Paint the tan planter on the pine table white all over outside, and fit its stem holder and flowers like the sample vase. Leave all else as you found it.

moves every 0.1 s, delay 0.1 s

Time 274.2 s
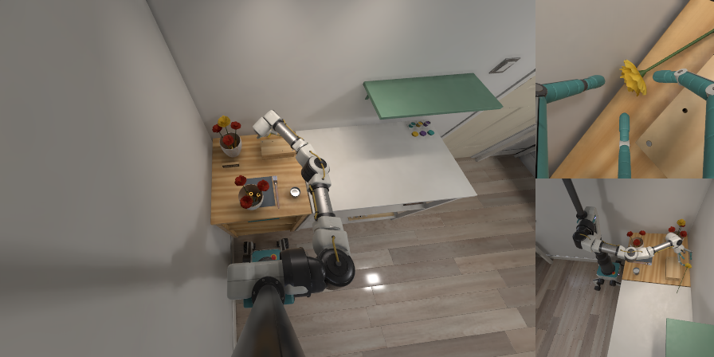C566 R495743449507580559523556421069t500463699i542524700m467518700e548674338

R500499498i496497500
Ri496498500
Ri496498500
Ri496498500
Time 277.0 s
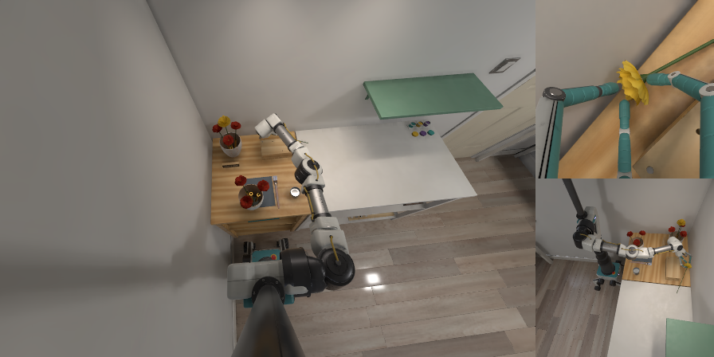C566 R496752454506580559527556422035t500484700i534520700m486508700e542677337

hold
hold
Rt500503500i496498500m503498500
Ri498499501
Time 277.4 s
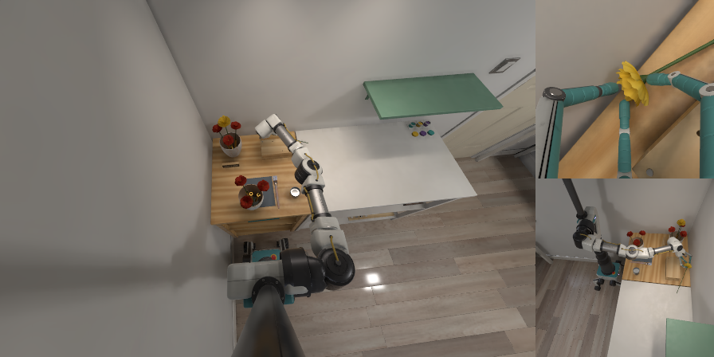C566 R496752454506580560527556422035t500484700i534520700m486508700e542677337

Rt500503500i498499501m503498500
Rt500503500i497498501
Rm501500500
Ri496498500
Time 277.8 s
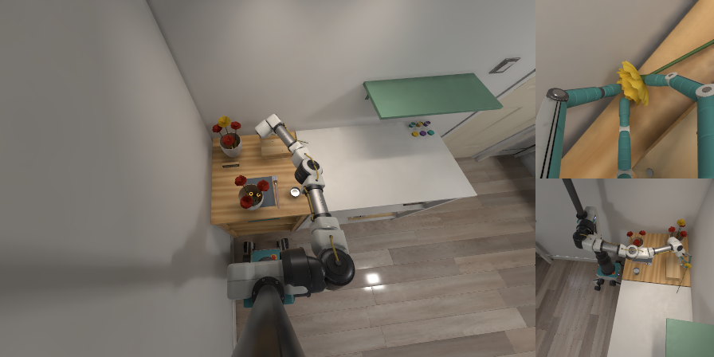C566 R496752454506580560527556422027t500488700i531518701m490505700e542677337

Ri495497500
Rt500501499i495497499
hold
Rm501500499
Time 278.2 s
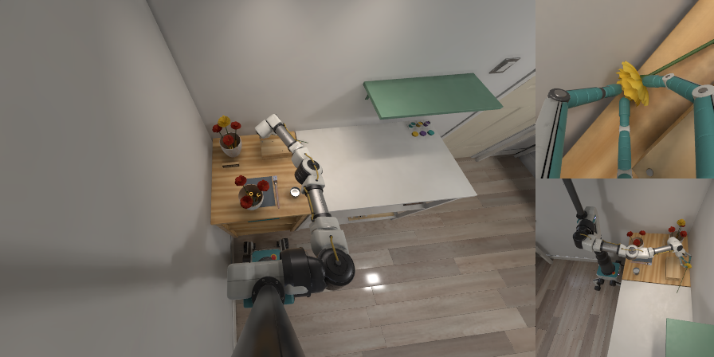C566 R496752454506580560527556422025t500489700i529517701m490505700e542677337

Rm502500499
hold
Rm503501499
R499497498
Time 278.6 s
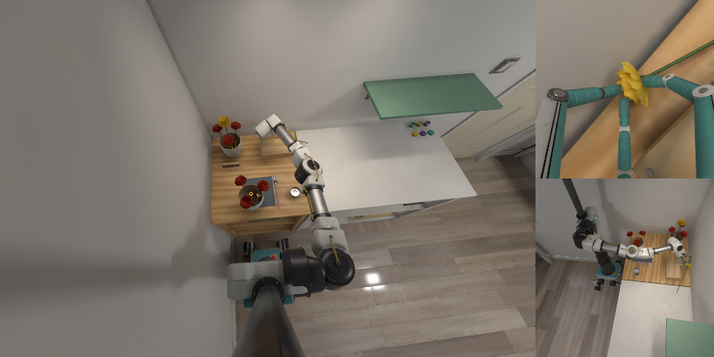C566 R496752454506580560527556422024t500489699i529517701m490505699e542677337

R501490497
R504481496
R508466493500499501500
R509453489498498502500
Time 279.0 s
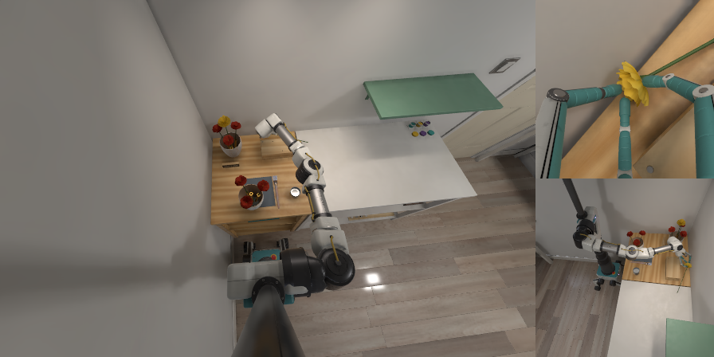C566 R497750453506580560527556422024t500489699i529517701m491506699e544676337

R507440479495495504500
R503433469491492507500
R496432459488488510500
R489436451486485512500
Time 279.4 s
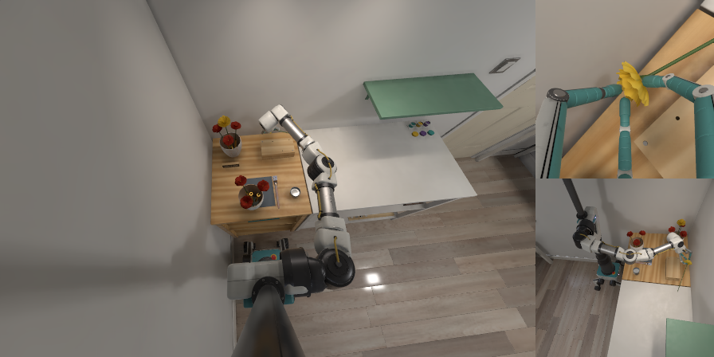C566 R499732447499583556528554421024t500489699i529517701m491506699e557670338

R481442445485483513500e526492496
R477447442484482514500e519497496
R475450440483481516500
R475452440482480517500
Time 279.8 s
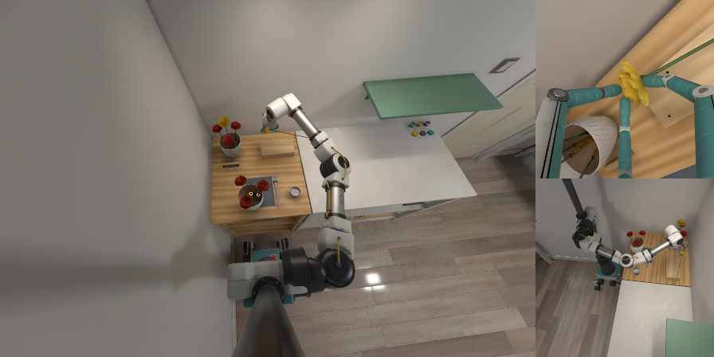C566 R492713429478589540536545418024t500489699i529517701m491506699e568667337

R476452440482479518500
R478452440482479520500
R482451440482478522500
R486451440482477523500
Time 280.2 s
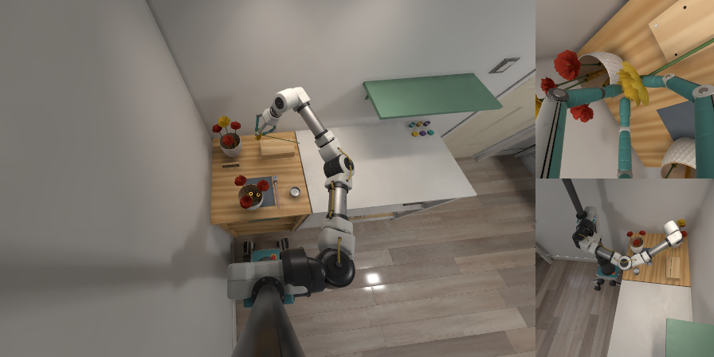C566 R483696407453587513547537420024t500489699i529517701m491506699e571667336

R490450441482477524500
R493451440482477525500
R498452440482477526500
R502454439482478527500
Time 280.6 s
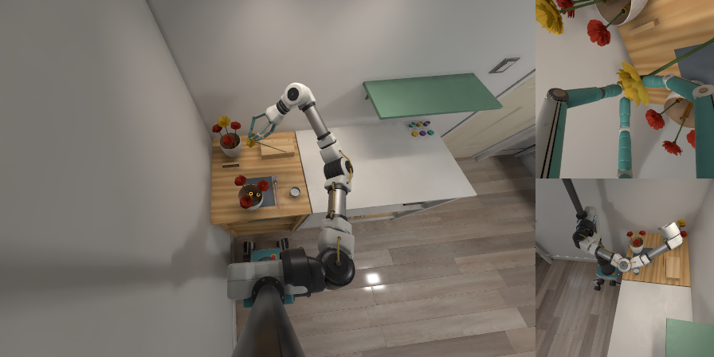C566 R478678385431570481557536426024t500489699i529517701m491506699e572671335

R505456440483479528500
R506459441484480527500
R505465446486483524500
R503471453488486520500e488535491
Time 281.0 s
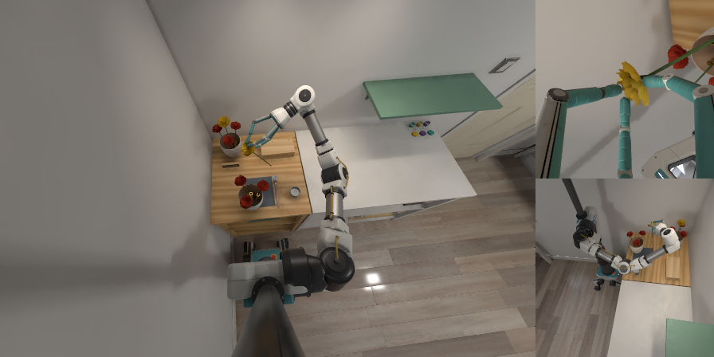C566 R478661362422539452562541433024t500489699i529517701m491506699e571682333

R501479464491490515500
R501485474493493511500
R500491485496496506500
hold
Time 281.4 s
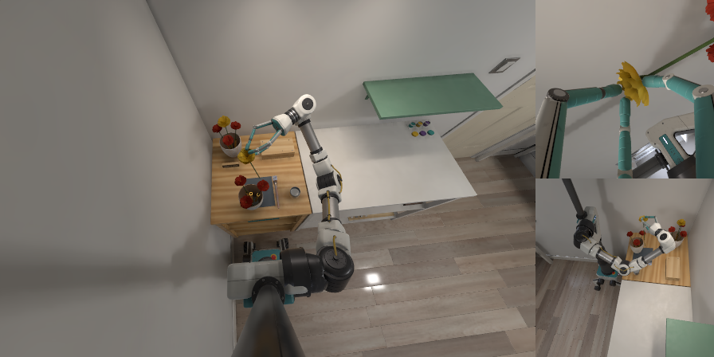C566 R480651348424517438562546437024t500489699i529517701m491506699e568693330

hold
R498500499500499500500
hold
hold
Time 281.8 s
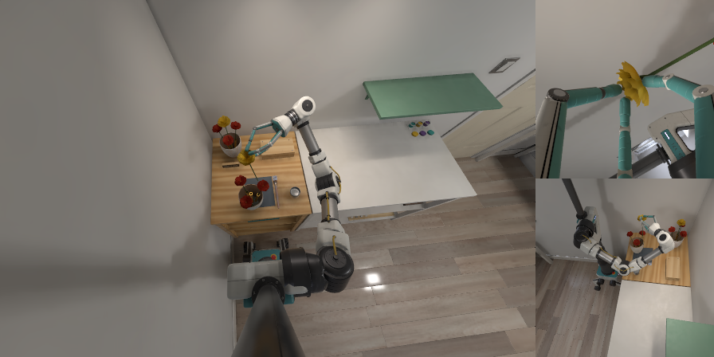C566 R480650347424514436562547437024t500489699i529517701m491506699e567694329

R498496492499499501500
R498492485498498503500
R497488476496496506500
R497485471495495508500
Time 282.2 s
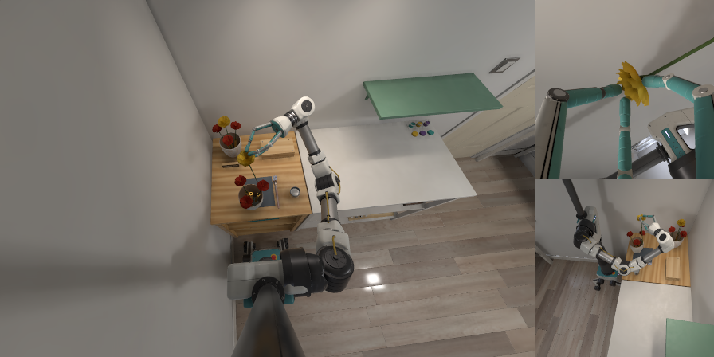C566 R480649345425513435562547437024t500489699i529517701m491506699e567695329

R497486471495495507500
R497487475496496506500
R498492483
R498496491498499502500
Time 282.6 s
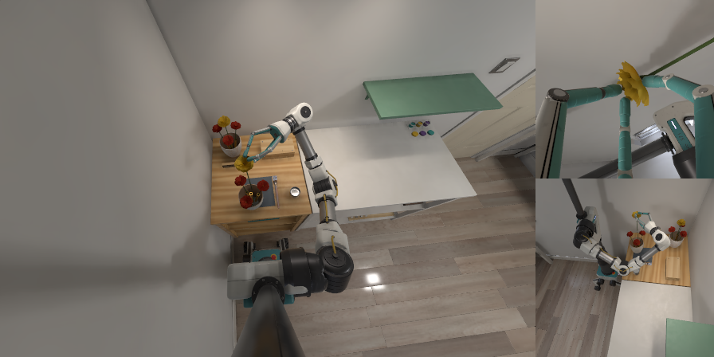C566 R479644336428503431562549438024t500489699i529517701m491506699e565700327

hold
R499499499
hold
hold
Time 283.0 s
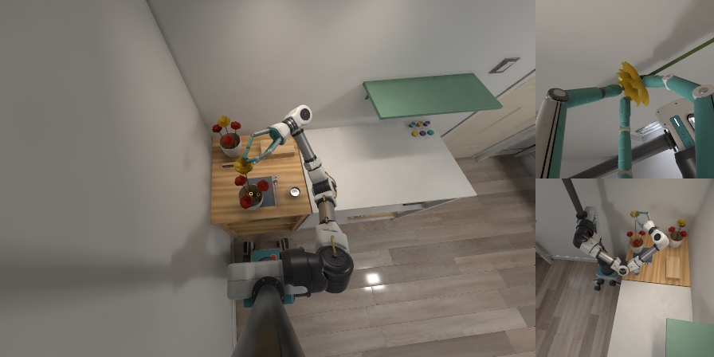C566 R479643334429501430561549438024t500489699i529517701m491506699e565702326

hold
hold
R498500498
hold
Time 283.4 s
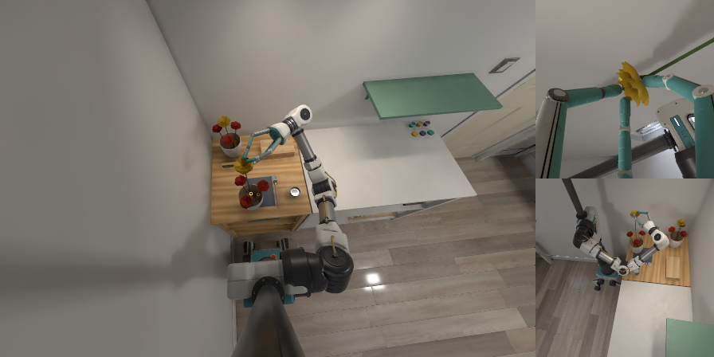C566 R479643334429500430561549438024t500489699i529517701m491506699e565702326

hold
R499504498
R499509498
R499513499
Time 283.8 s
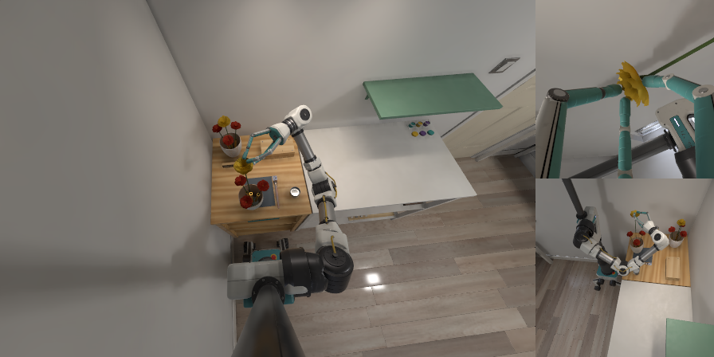C566 R479643334429500430561549438024t500489699i529517701m491506699e565702326

R499514499
R499513499
R499513498
R499516498
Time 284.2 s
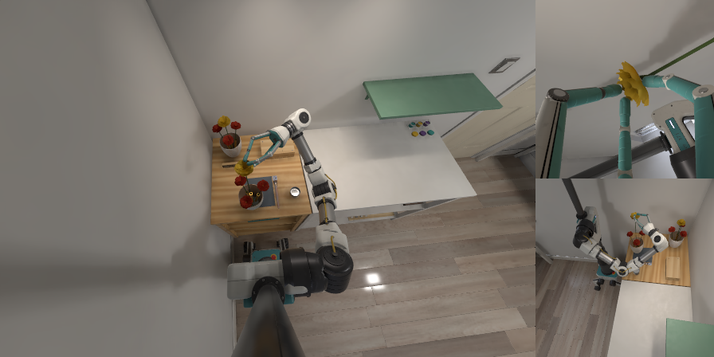C566 R479648334429500430561549438024t500489699i529517701m491506699e565705324

R499521499
R499527499
R498532499
R498535499
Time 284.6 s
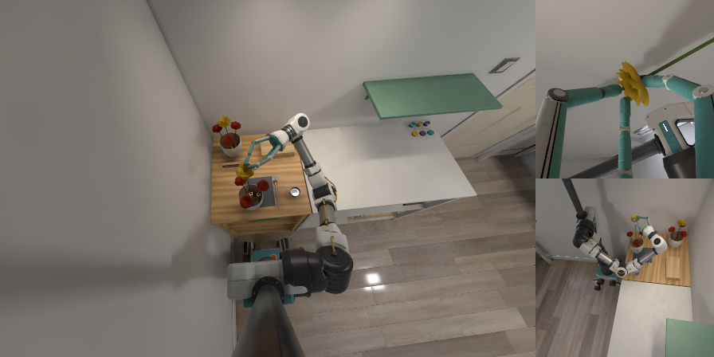C566 R479655334429500430561549438024t500489699i529517701m491506699e566708322

R498536499
R499537498
R499537498
R499536498
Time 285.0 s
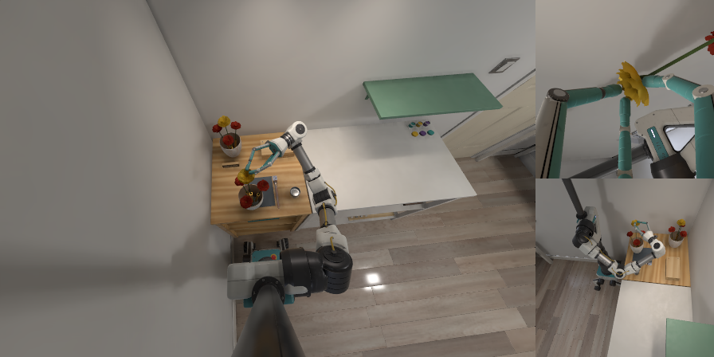C566 R479668334429500430561549438024t500489699i529517701m491506699e568714317

R499535499501500499500e500513489
R499529499e499511490
R499522499e499508493
R499512498e501504496
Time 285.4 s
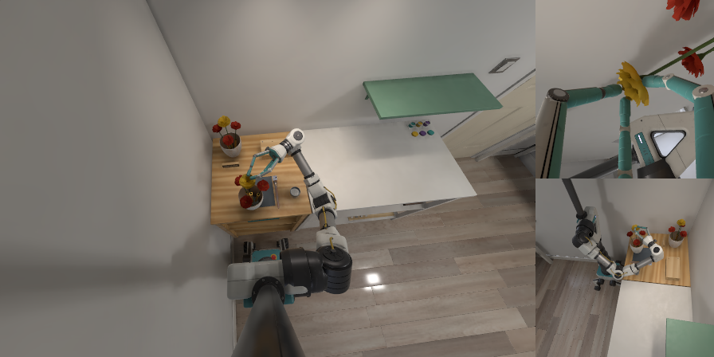C566 R479680334429501430562548438024t500489699i529517701m491506699e568719313

Re501501499
R499501499
hold
hold
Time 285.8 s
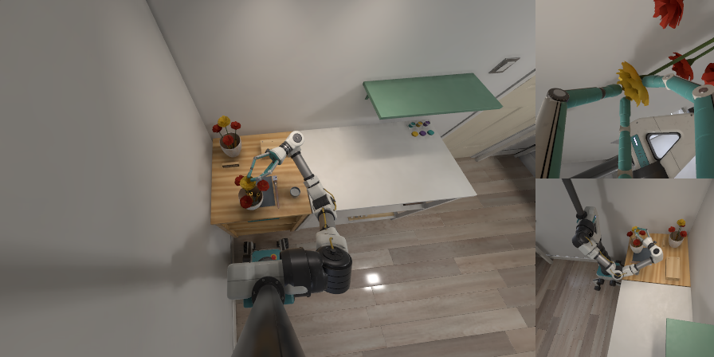C566 R479684334429501430562549438024t500489699i529517701m491506699e568720312

Ri497498499m500500501
Rt500500501i499499500m500500501
Rt500499500i501500500m500500499
Rt500498500i501501500m499501499
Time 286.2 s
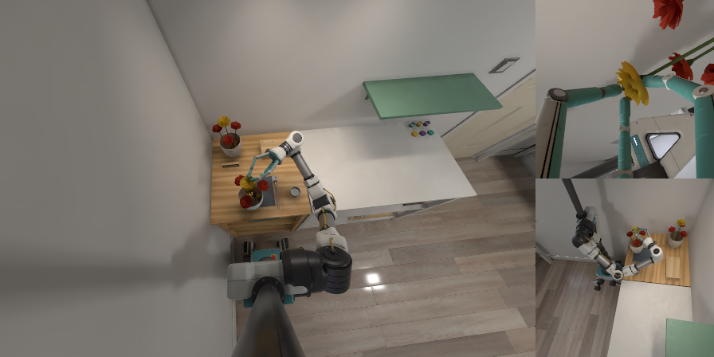C566 R479684334429501430562549438025t500489700i529517701m490506700e568720312

Ri502501500m498502500
Rt500497500i502501500m497502500
Rt500493500i504503500m493504500
Rt500485500i507505499m487507500
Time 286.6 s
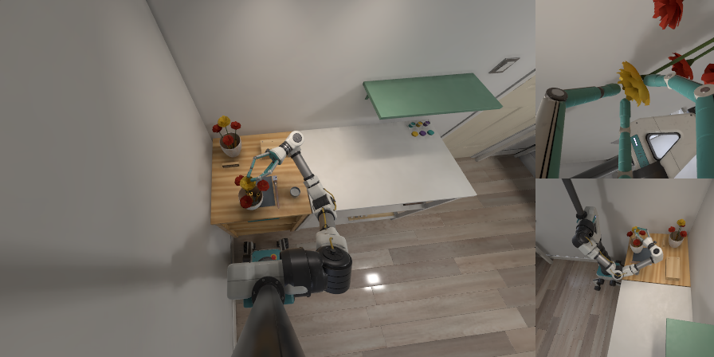C566 R479684334429501430562549438029t500486700i531518701m489507699e568720312

Rt500481500i511506499m483509501
Rt500486500
Ri503502500m493504500
Ri498499500
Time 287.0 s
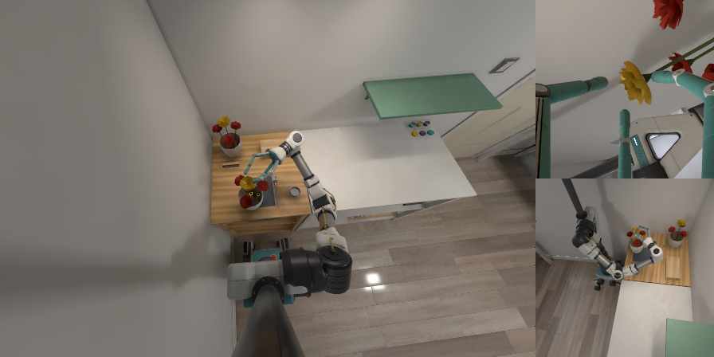C566 R479684334429501430562549438064t500466700i542524700m472516700e568720312

Ri497498500
Ri496498500
Ri496498500
Ri496498500
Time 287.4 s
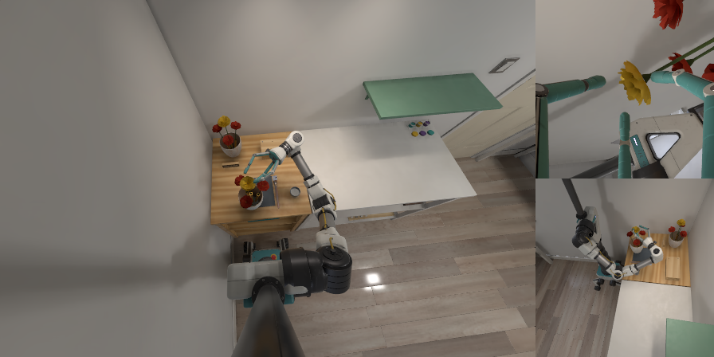C566 R479684334429501430562549438065t500464700i540523700m469518699e568720312

Ri496498500
Ri496498500
R499499499i496498500
R500499500i497498500
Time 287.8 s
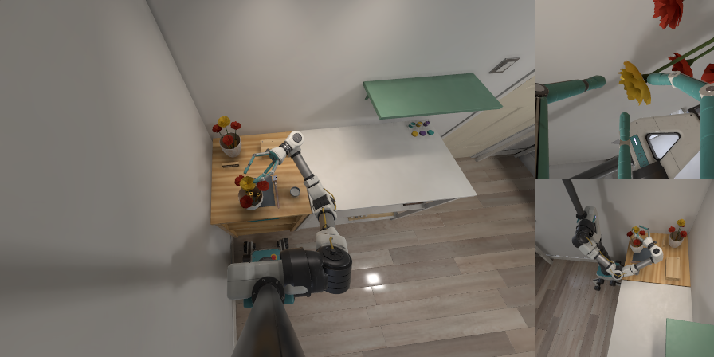C566 R479684334429501430562549438061t500464700i535520700m469518699e568720312

R502499502
R509498508
R517497516e513485509
R529493528e520474515
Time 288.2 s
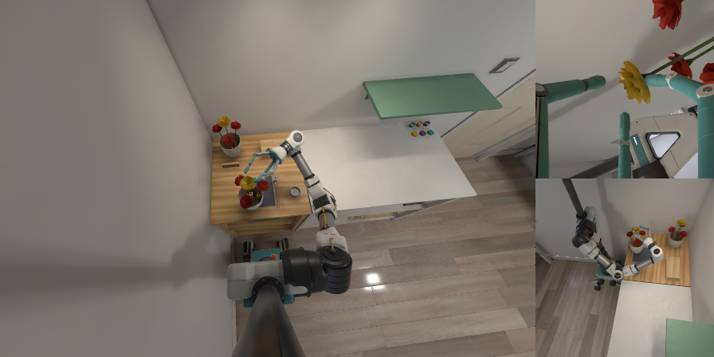C566 R480684335429501430562548438059t500464700i532518700m469518699e569719312

R538488537e526463521
R542483541e525456523
R541481540e520455523
R533483532e511463518
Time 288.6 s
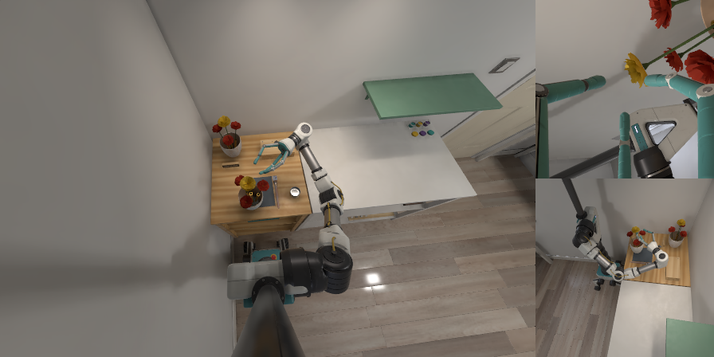C566 R492681346429501430562548438059t500464700i532518700m469518699e576709318

R524486523e506472514
R513492512e503483508
R505496504500500500500e502491504
hold
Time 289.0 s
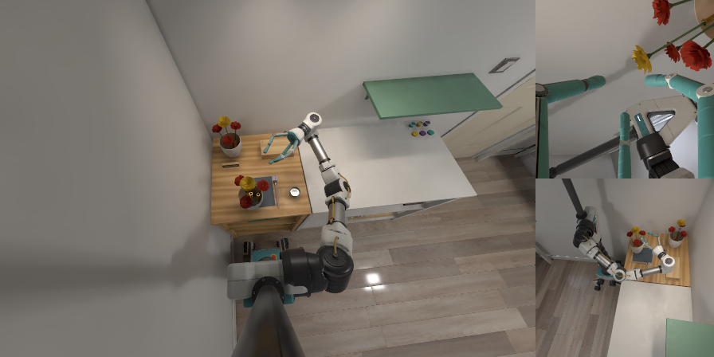C566 R502676356429501430562549438059t500464700i532518700m469518699e579698323

hold
hold
hold
hold
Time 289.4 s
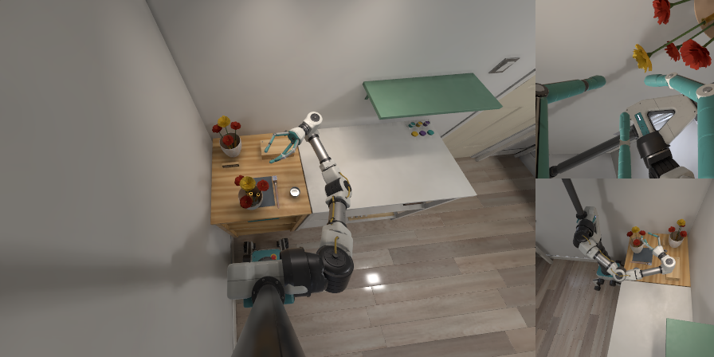C566 R502676356429501430561549438059t500464700i532518700m469518699e579698324

hold
hold
hold
hold
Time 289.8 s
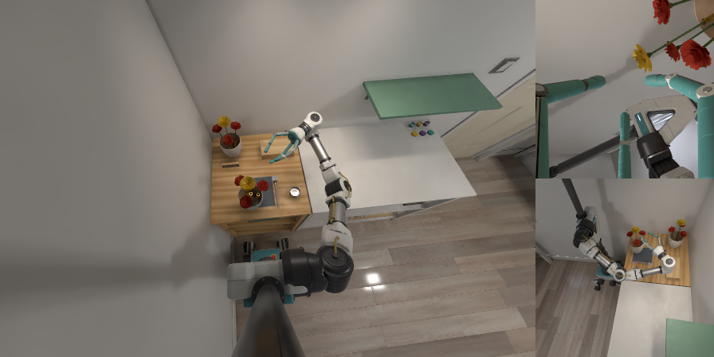C566 R502676356429501430561549438059t500464700i532518700m469518699e579698324

hold
hold
hold
hold
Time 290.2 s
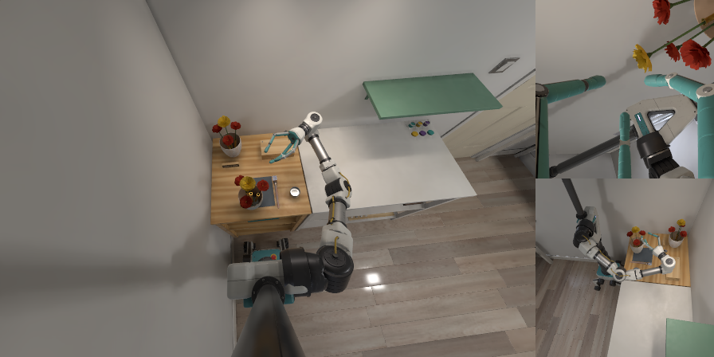C566 R502676356429501430561549438059t500464700i532518700m469518699e579698324

hold
hold
hold
hold
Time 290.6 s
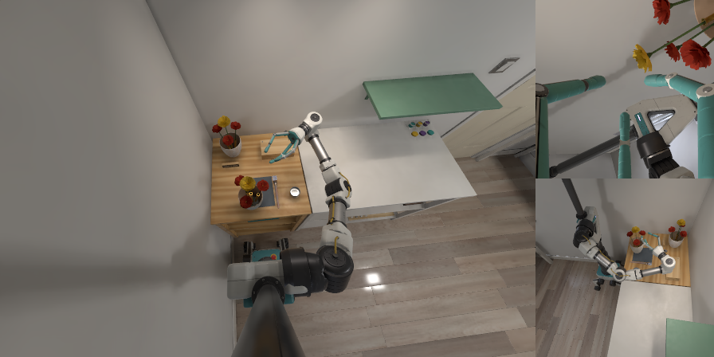C566 R502676356429501430561549438059t500464700i532518700m469518699e579698324

done
